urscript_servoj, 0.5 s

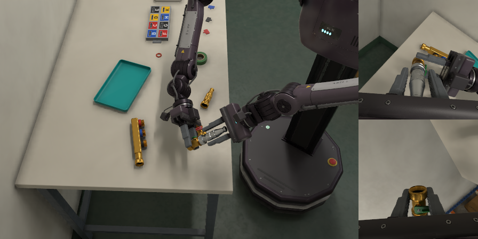R joints 32 67 -67 91 11 28 8, 576 -230 929, 66 73 -16, -52 30 -80, 31. L joints 106 0 -128 94 -13 -26 -26, 540 -189 973, 55 -59 -59, -52 -80 31, 37. Torso joints 754. Camera 1038 111 1902, -44 -37 -82, -60 80 -4
servoj([0.5527, 1.1777, -1.1755, 1.5960, 0.1862, 0.4900, 0.1322]) # right
rq_move(183) # right
servoj([1.8472, -0.0008, -2.2341, 1.6422, -0.2237, -0.4557, -0.4481]) # left
rq_move(168) # left
set_torso([0.754])

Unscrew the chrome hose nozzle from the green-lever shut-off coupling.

servoj([0.5520, 1.1780, -1.1749, 1.5963, 0.1872, 0.4909, 0.1348]) # right
rq_move(254) # right
servoj([1.8576, -0.0019, -2.2417, 1.6495, -0.2180, -0.4568, -1.4870]) # left
